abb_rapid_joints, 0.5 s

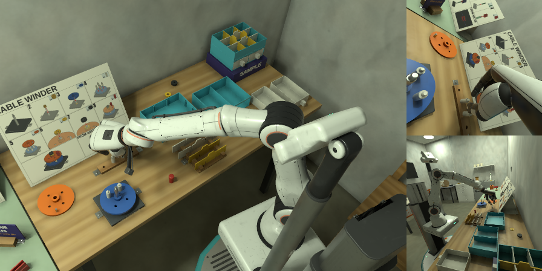R joints -47 14 106 -43 25 12, 547 438 848, 31 -17 -93, 61 79 6, 8, tips 21 46 176, 22 88 178, 9 62 105, -14 57 94, -31 56 84. Torso joints 334. Base. Camera -264 582 1913, 54 -35 -77, -47 -88 7
MoveAbsJ [-46.9,13.6,105.6,-43.1,25.1,11.9], vmax, fine, tool0;
g_MoveTo 7.8;
Set_thumb [20.6,45.8,176.1];
Set_index [22.3,88.1,177.7];
Set_middle [9.0,61.7,105.3];
Set_ring [-13.9,57.0,93.7];
Set_little [-30.6,55.9,84.4];
Set_torso [334.3];
Set_base [0.0,0.0,0.0];

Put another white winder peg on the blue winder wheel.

MoveAbsJ [-47.0,15.2,107.1,-47.8,22.3,18.3], vmax, fine, tool0;
g_MoveTo 8.0;
Set_thumb [20.2,45.7,176.1];
Set_index [21.7,87.3,177.6];
Set_middle [8.9,62.0,105.0];
Set_ring [-13.9,57.0,93.8];
Set_little [-30.4,55.9,84.5];
Set_base [-0.2,0.1,0.0];
